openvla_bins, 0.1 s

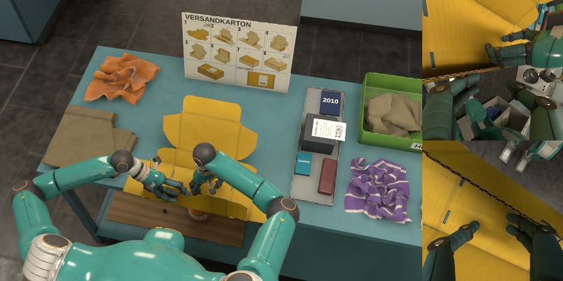R -10 168 1636, 5 54 84, -94 30 -14, 46, tips 0 -31 145, 12 32 147, -12 31 147. L -105 180 1561, 72 50 49, 66 -27 -70, 45, tips 0 32 146, 12 -30 146, -12 -31 147. Base. Camera 2287, -5 -54 -84

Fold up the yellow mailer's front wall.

128 128 128 128 128 128 107 128 128 128 128 128 128 128 128 128 128 128 128 128 128 128 93 128 128 128 128 127 128 128 128 128 128 128 128
